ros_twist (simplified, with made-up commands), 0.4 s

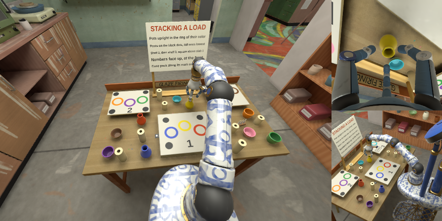R 678 -111 115, 2 0 -100, 0 100 0, 58, tips 0 -37 147, 32 18 147, -32 18 147. Base. Head -6 49. Camera 18 143 738, 66 -7 -75, -10 -99 0

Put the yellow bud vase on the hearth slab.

twist: {linear: {x: 0.001, y: 0.009, z: -0.073}, angular: {x: 0.00, y: 0.00, z: 0.00}}
gripper: {position: 0.058}
thumb: {thumb_x: 0.000, thumb_y: 0.000, thumb_z: 0.000}
index: {index_x: 0.000, index_y: 0.000, index_z: 0.000}
middle: {middle_x: 0.000, middle_y: 0.000, middle_z: 0.000}
cmd_vel: {linear: {x: 0.000, y: 0.000}, angular: {z: 0.000}}
head: {pan: 0.00, tilt: 0.00}
